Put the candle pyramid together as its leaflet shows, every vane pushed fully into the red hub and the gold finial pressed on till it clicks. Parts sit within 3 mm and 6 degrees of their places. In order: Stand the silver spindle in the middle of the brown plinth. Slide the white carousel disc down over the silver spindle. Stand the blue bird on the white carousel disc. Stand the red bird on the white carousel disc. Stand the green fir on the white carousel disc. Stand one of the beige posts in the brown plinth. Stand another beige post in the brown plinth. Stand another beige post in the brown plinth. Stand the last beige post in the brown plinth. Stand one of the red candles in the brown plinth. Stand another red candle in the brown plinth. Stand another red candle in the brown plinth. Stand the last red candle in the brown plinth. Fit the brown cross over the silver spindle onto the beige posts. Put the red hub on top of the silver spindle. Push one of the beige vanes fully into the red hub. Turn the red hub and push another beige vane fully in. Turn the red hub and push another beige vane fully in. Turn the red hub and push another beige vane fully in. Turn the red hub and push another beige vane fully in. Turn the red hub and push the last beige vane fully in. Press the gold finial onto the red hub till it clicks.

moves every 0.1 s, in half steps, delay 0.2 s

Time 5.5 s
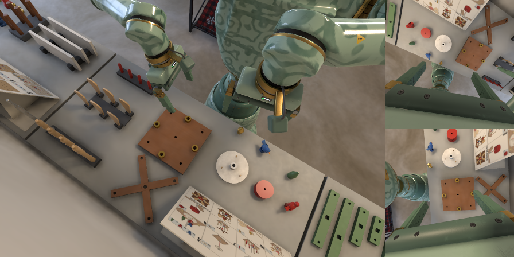C566 R499630333534593485460499409110e440595400 L539607304499600500406499533110e610555316

B501499499
B504492493
B508480483
B513469473
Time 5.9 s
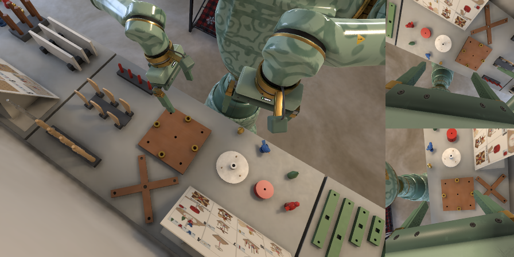C566 R498630333533593484459499409110e440595400 L538607304499600500406499533110e610555316

B517460465
B519453460
B520451459
B519453460
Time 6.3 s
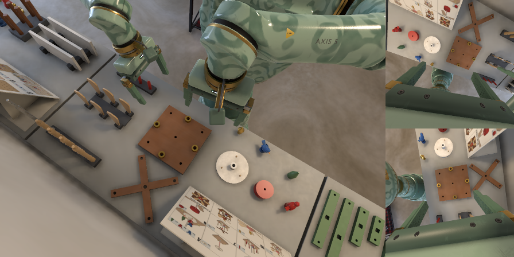C566 R475630340532593482451499413110e426595410 L512607307499600500409499541110e589555313

B517458464
B515466471
B510477480
B505489491
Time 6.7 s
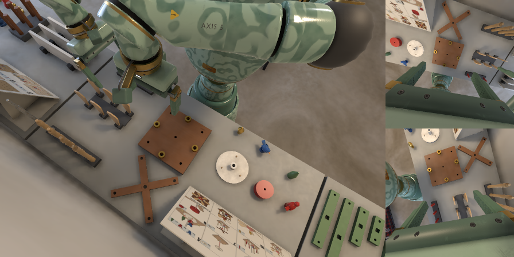C566 R446630351530593478442499419110e405595427 L479607315499600500414499551110e555555312

hold
hold
hold
hold
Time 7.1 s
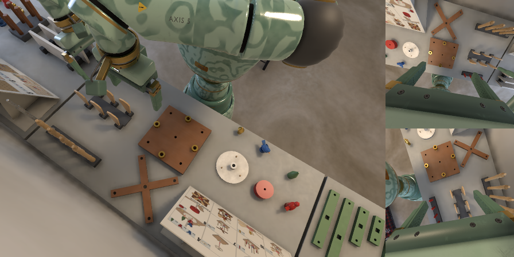C566 R440630354529593477440499420110e399595433 L473607317499600500415499553110e545555313

hold
hold
hold
hold
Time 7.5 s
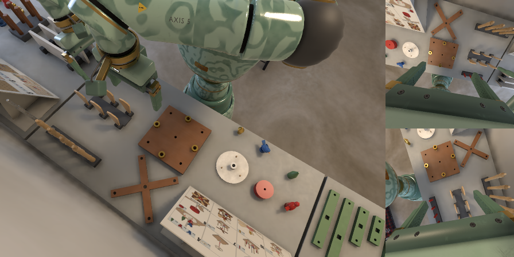C566 R440630354529593477440499420110e399595432 L472607317499600500415499553110e545555313

hold
R479502495502510500500 L519510493500508500500
R455504487502524500500 L543524484500520502500
R428506479504540501500 L571540473499532504500
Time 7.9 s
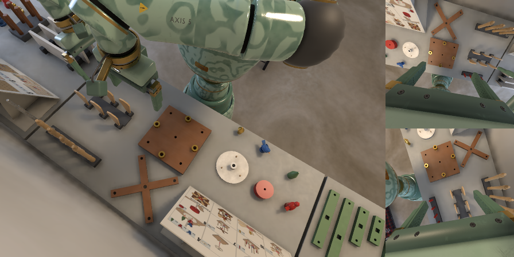C566 R440630354529593477440499420110e399595432 L472607317499600500415499553110e545555313

R405506473506552503500 L591552464498540502500
R389506470508558503500 L602556459498544502500
R383506470508560503460 L604554460500548502500
R381504471508562503460 L608552458500550502500
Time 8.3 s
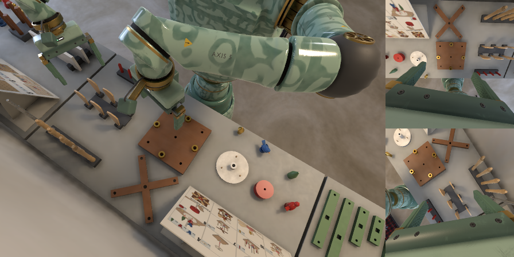C566 R423632349521594473418502444110e399595434 L489617310497600499432498573110e559561303

R383500472506562503460 L610550458498548502500
R383498474505562505468 L610548458498548502500
R383500474507562505500 L608546458500550502500
R385508472507564505500 L604546460500548502500
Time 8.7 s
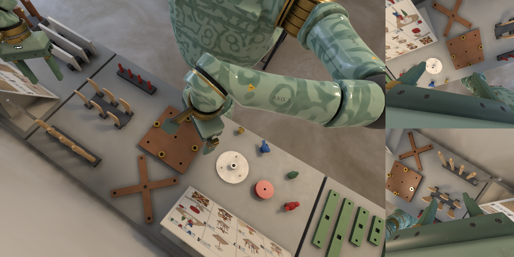C566 R397633342507596472401503486046e399593430 L512628301494600499462498592110e583574297

R393518471507560505500 L593546462498542502500
R419530475503544505500 L575544471498532502500
R448538482502528502500 L560542477500526502500
R475528492 L560552477500528502500
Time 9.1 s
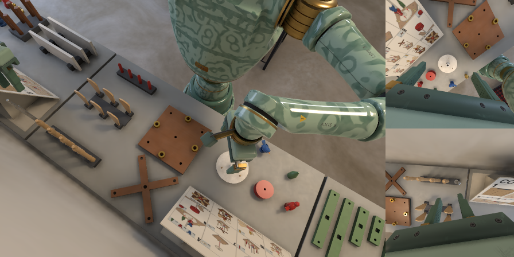C566 R374635336495597477404501529038e401592418 L533638292492600500495499600110e606586299

R492512497499504504500 L567564476498530502500
L558556481498524502500
R502500500 L539540486498518500500
L517520493
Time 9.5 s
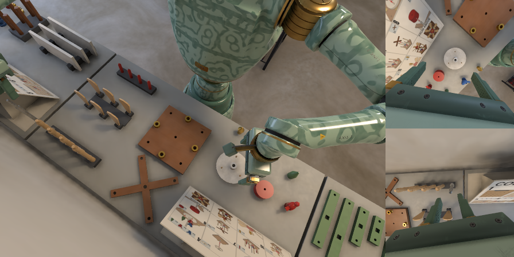C566 R369641334492597478407501537038e403594412 L544649288491600501513500599110e619594305

L504506499
hold
hold
hold
hold
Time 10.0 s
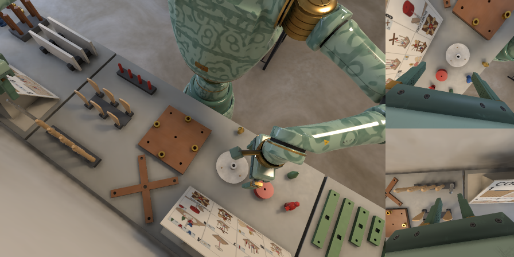C566 R369641334491597478407500537038e403594412 L549654286491600501521501598110e623596308

L500498502
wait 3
R497520495
R491542493500500498500
R487558490
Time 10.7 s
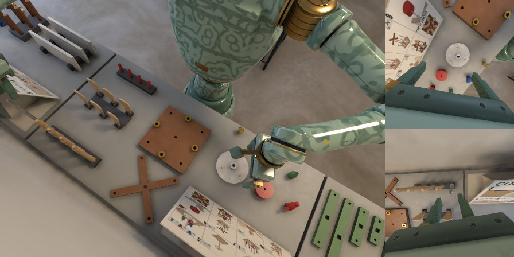C566 R369641334491597478407500537038e403594412 L549654286491600501521501598110e623596308

R488564488
R492564487
R496560487
R497546491
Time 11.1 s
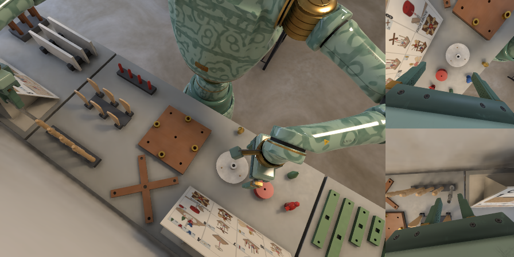C566 R367652332492597479407501537038e405599408 L549654286491600501521501598110e623596308

R497532493
R499514496
R500504500
hold
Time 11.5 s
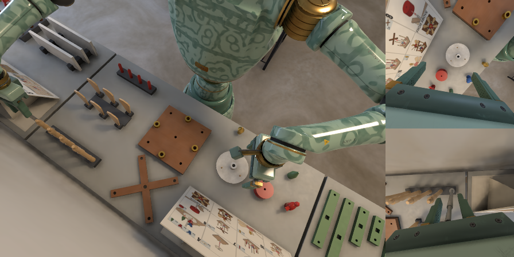C566 R366663329492597478407501537038e407604403 L549654286491600501521501598110e623596308

R500500502500500500462
hold
hold
hold
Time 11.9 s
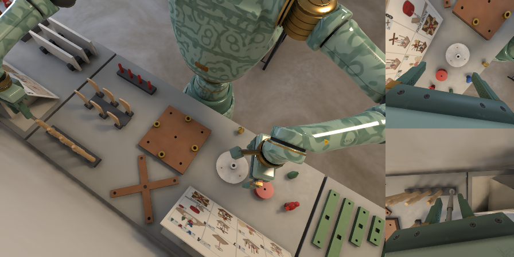C566 R366663329492597478407501538026e407604403 L549654286491600501521501598110e623596308

hold
hold
R502478500
R504456501
R515438506500496500500e486468524
